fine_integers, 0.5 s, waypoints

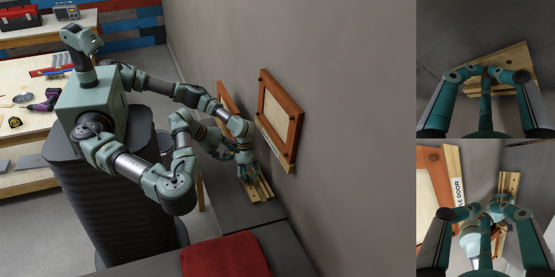R 500 -182 1089, 71 5 -70, -66 39 -64, 19, tips 0 -18 147, 15 9 147, -15 9 146. L 581 -102 839, 5 -31 -95, -15 94 -31, 9, tips 0 12 146, 11 -6 147, -11 -6 146. Base. Camera 366 -965 1841, 5 76 -65, 99 -11 -5
50037,-18168,108905,-13576,19934,-5045,1913,0,-1778,14667,1494,862,14664,-1528,889,14638,58053,-10195,83916,-2414,30670,-4858,921,0,1245,14615,1110,-568,14674,-1141,-603,14622,0,0,0

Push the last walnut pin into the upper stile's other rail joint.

50029,-18173,108913,-13575,19937,-5044,1926,0,-1788,14668,1437,817,14660,-1534,899,14634,57824,-10096,86730,-2234,30229,-4537,0,0,341,14201,-122,110,13927,47,-17,13900,5,-16,-1
